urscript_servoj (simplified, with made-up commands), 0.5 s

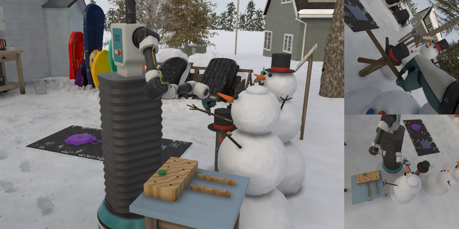R joints -26 42 121 49 -39 -35, 364 -303 900, 31 -5 -95, 69 70 19, 3, tips 15 33 124, 16 57 125, 6 45 63, -10 42 56, -22 42 51. Torso joints 460. Base. Camera -837 -1799 1451, 51 81 -28, 85 -53 0
servoj([-0.4544, 0.7378, 2.1039, 0.8543, -0.6754, -0.6112])
rq_move(247)
set_thumb([0.015, 0.033, 0.124])
set_index([0.016, 0.057, 0.125])
set_middle([0.006, 0.045, 0.063])
set_ring([-0.010, 0.042, 0.056])
set_little([-0.022, 0.042, 0.051])
set_torso([0.460])
set_base([0.000, 0.000, 0.0000])

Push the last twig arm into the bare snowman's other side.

servoj([-0.4558, 0.7409, 2.1030, 0.8570, -0.6719, -0.6113])
rq_move(255)
set_thumb([0.017, 0.050, 0.119])
set_index([0.019, 0.041, 0.119])
set_ring([-0.011, 0.041, 0.057])
set_base([0.083, 0.067, -0.0311])
